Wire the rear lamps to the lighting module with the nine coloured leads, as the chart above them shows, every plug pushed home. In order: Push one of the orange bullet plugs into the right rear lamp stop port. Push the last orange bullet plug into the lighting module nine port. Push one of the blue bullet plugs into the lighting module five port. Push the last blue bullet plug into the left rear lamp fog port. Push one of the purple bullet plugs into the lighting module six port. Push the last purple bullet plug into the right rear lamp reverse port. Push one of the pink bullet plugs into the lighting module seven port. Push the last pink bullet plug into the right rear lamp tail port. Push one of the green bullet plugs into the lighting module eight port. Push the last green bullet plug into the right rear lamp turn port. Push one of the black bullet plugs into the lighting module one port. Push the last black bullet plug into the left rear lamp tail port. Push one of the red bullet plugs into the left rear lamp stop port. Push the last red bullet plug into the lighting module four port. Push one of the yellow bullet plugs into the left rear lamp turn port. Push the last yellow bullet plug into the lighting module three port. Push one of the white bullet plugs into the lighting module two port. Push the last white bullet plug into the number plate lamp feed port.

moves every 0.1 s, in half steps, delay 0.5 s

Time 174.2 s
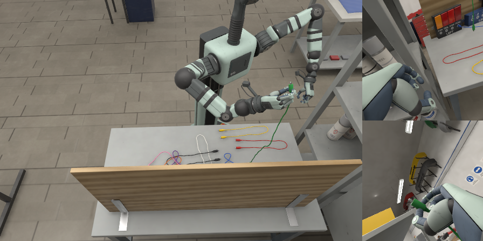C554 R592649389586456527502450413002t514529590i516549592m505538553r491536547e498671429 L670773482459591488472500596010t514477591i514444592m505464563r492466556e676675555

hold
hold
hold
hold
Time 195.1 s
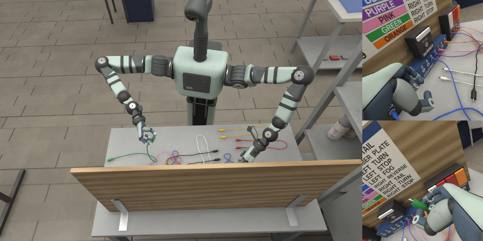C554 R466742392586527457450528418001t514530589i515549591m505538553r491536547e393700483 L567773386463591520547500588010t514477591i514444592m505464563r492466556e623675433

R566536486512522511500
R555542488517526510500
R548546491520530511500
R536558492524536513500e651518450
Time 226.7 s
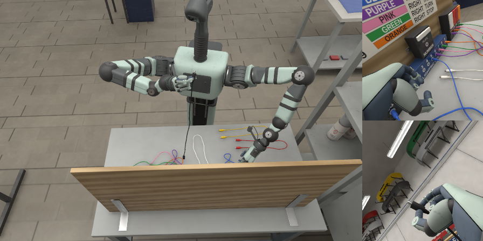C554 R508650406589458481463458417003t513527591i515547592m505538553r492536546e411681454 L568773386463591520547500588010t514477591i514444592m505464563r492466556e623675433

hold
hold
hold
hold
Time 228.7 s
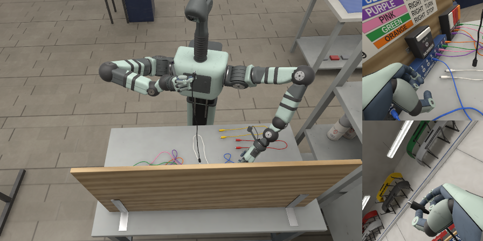C554 R508650406589458481463458417003t513527591i515547592m505538553r492536546e411681454 L568773386463591520547500588010t514477591i514444592m505464563r492466556e623675433

Rt502519489
hold
hold
hold
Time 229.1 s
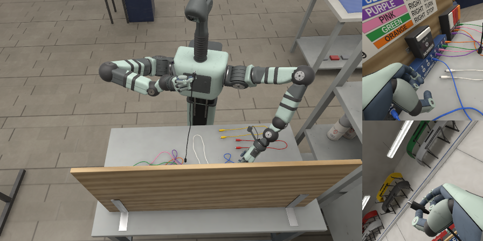C554 R508650406589458481463458417003t513527591i515547592m505538553r492536546e411681454 L568773386463591520547500588010t514477591i514444592m505464563r492466556e623675433

hold
hold
hold
hold
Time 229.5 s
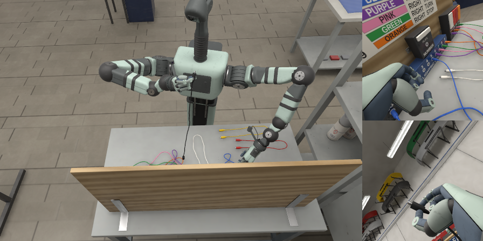C554 R508650406589458481463458417003t513527591i515547592m505538553r492536546e411681454 L568773386463591520547500588010t514477591i514444592m505464563r492466556e623675433

hold
hold
hold
B500500505
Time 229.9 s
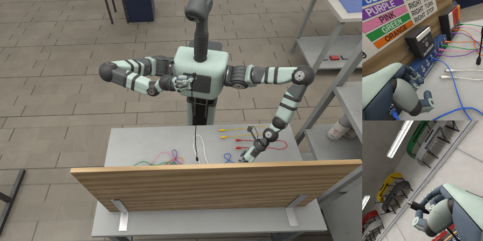C554 R508650406589458481463458417003t513527591i515547592m505538553r492536546e411681454 L568773386463591520547500588010t514477591i514444592m505464563r492466556e623675433

B500500515
B500500527
B500500539
B500499549
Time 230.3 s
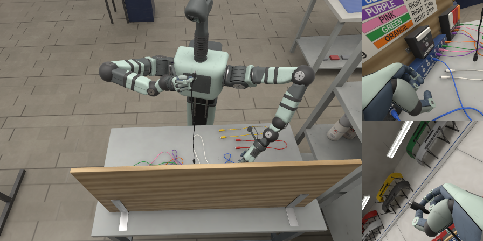C554 R508650406589458481463458417003t513527591i515547592m505538553r492536546e411681454 L568773386463591520547500588010t514477591i514444592m505464563r492466556e623675433

B500499559
B501499566
B501500573
B500499578
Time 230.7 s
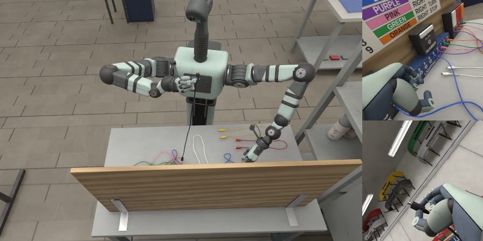C554 R514650405590458487468458415003t513527591i515547592m505538553r492536546e415681446 L575773389462591517541500591010t514477591i514444592m505464563r492466556e627675441

B500499581
B500499582
B501500582
B501499580
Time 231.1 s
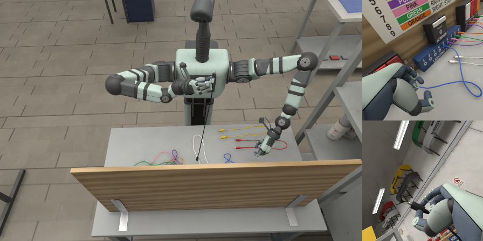C554 R529650405591458502482458411003t513527591i515547592m505538553r492536546e422681433 L592773399459591511526500596010t514477591i514444592m505464563r492466556e634675455

B501499575
B500499569
B500500561
B500500552
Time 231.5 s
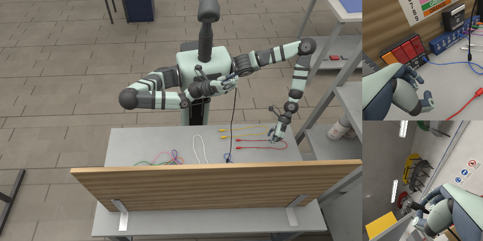C554 R550650410588458523504458409003t513527591i515547592m505538553r492536546e440681412 L613773418458591501503500600010t514477591i514444592m505464563r492466556e641675482

B500500542
B500499531
B500500520
hold
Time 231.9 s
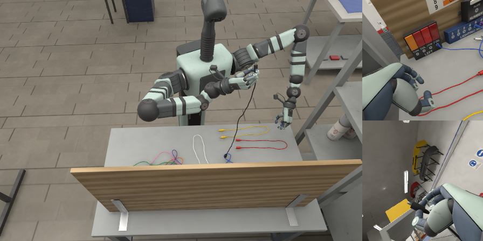C554 R570650418580458542524458412003t513527591i515547592m505538553r492536546e465681394 L629773441458591492480500598010t514477591i514444592m505464563r492466556e641675513

hold
hold
hold
hold
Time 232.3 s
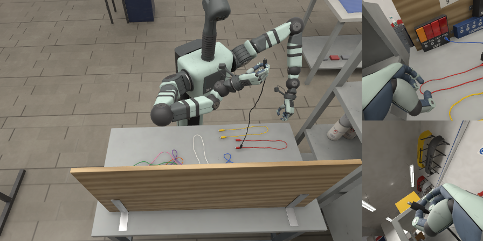C554 R577650424576458550532458415003t513527591i515547592m505538553r492536546e474681389 L634773452459591488471500596010t514477591i514444592m505464563r492466556e639675523

R501498494
R508498487
R516500477
R523500470
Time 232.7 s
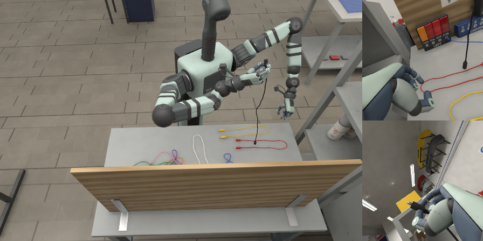C554 R577650424576458550533458415003t513527591i515547592m505538553r492536546e476681389 L634773452460591487470500596010t514477591i514444592m505464563r492466556e639675525

R525498466
R523498467
R523500467
R523500467
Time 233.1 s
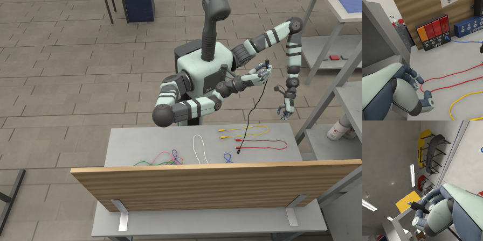C554 R580650421576458550533458415003t513527591i515547592m505538553r492536546e477681388 L634773452460591487471500596010t514477591i514444592m505464563r492466556e639675525

R523498467
R523498467
R523498467
R524504468
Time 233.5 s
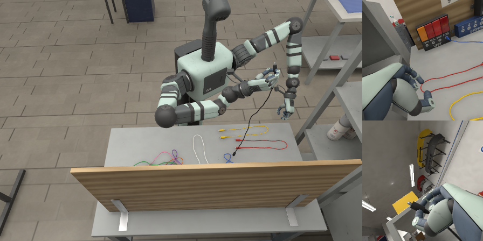C554 R585650415576458550533458415003t513527591i515547592m505538553r492536546e479682388 L634773452460591487470500596010t514477591i514444592m505464563r492466556e639675525

R524530468
R526560474501500502500
R533586499506498505500
R538596527511494512500
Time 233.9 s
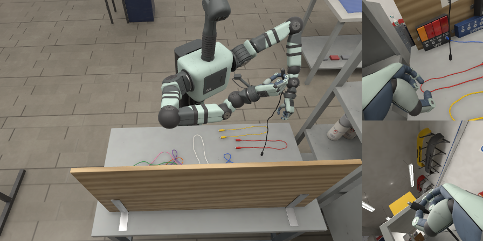C554 R591650407576458550533458415003t513527591i515547592m505538553r492536546e483683388 L634773452460591487470500596010t514477591i514444592m505464563r492466556e639675525

R535596556517490520500e540538494
R526592572521486527500
R518592578523482533500
R513596571524482537500
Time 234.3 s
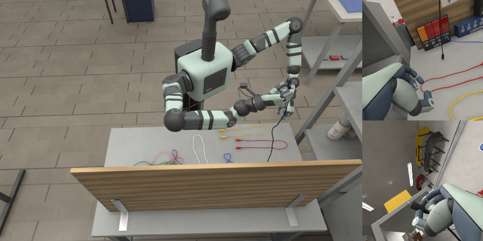C554 R598661402576459550534460415003t513527591i515547592m505538553r492536546e489688386 L634773452460591487470500596010t514477591i514444592m505464563r492466556e639675525

R509602558520484542500
R504608544517488545500
R492612523511498544500
R477612502507504544500
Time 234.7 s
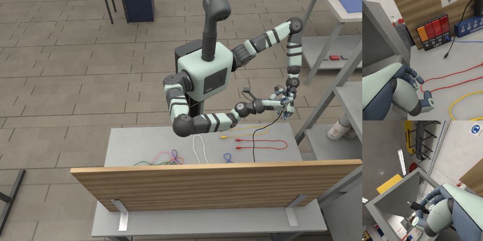C554 R604678413578464551546476414003t513527591i515547592m505538553r492536546e495694385 L634773452460591487471500596010t514477591i514444592m505464563r492466556e639675525

R459602473503508542500
R445592453502510538500
R436584440501518533500
R437578442500526532500
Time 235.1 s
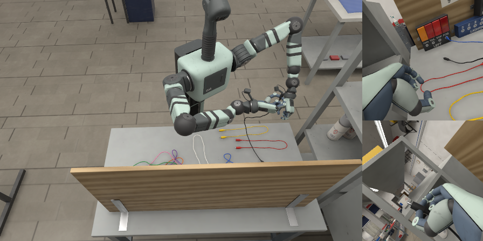C554 R606704424582484555556507418003t513527591i515547592m505538553r492536546e497693385 L634773452460591487471500596010t514477591i514444592m505464563r492466556e639675525

R454560459500530524500
R473544480498530518500e519478506
R485534489499530516500e546464514
R486534490499530516500e572450526
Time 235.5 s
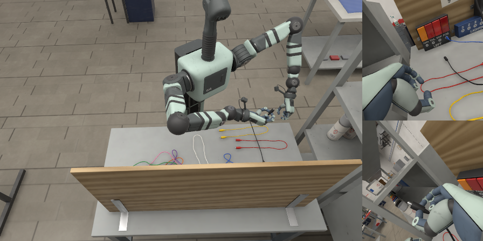C554 R598723418587503549548521415003t513527591i515547592m505538553r492536546e490690385 L634773452460591487471500596010t514477591i514444592m505464563r492466556e639675525

R484532491499530516500e597446537
R487528492499528513500e610456545
R490520492501526512500
R490522492501526512500
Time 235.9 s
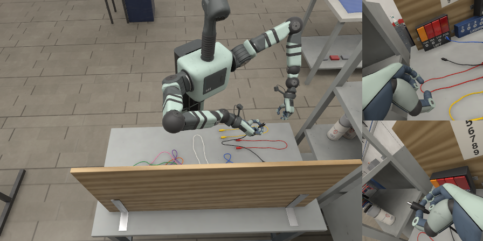C554 R590736408594519528522528406003t513527591i515547592m505538553r492536546e488686387 L634773452460591488470500596010t514477591i514444592m505464563r492466556e639675525

R490520492501526512500
R489526491502528510500e587492561
R482542478507542517500e588488580
R473560465510558525500e586488591
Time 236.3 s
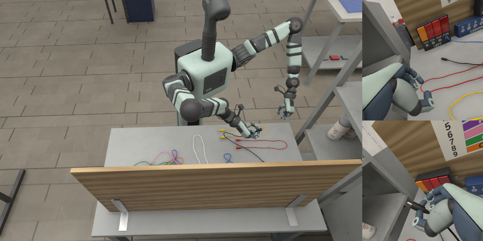C554 R587742406595528512504528404003t513527591i515547592m505538553r492536546e503678392 L634773452460591487470500596010t514477591i514444592m505464563r492466556e639675525

R466568455514568527500e569496581
R460570450518570526500e546512548
R454572449523568523500e526530509
R451574451527568520500e515548480
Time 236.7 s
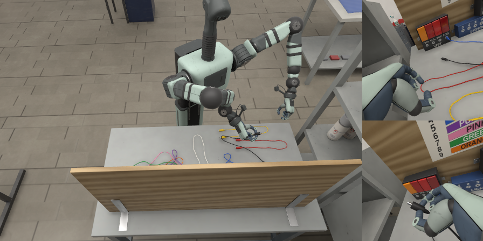C554 R586747403593535495484529406003t512527591i515547592m505538553r492536546e523675405 L634773452460591487471500596010t514477591i514444592m505464563r492466556e639675525

R456574458529568517500
R463572465529568514500
R465578471530566508500
R465586471529562504500
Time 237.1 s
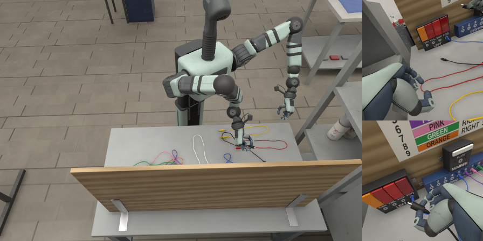C554 R577764391571556456433531432003t512527591i515547592m505538553r492536546e538676419 L634773453460591487470500596010t514477591i514444592m505464563r492466556e639675525

R471590462522544500500
R480586453512524499500
R488572455
R495552462500502500500
